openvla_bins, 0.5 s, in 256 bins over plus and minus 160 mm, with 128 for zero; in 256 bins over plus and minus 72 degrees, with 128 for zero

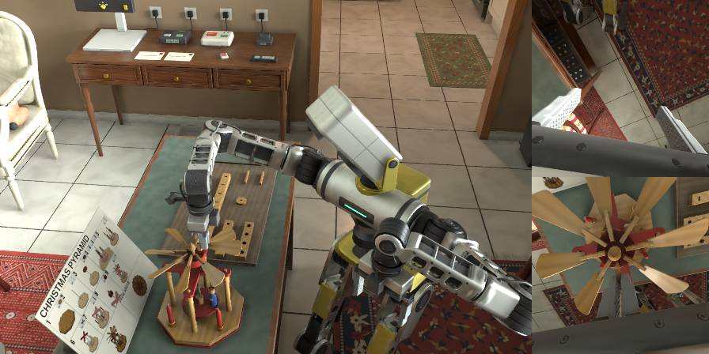R -166 179 1429, 1 80 60, 12 -59 80, 5. L 257 287 1188, 2 80 60, 69 43 -59, 110. Base. Camera 2097, -2 -80 -60

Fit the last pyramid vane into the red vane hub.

129 140 138 129 129 128 0 128 128 128 128 128 128 255 128 128 128
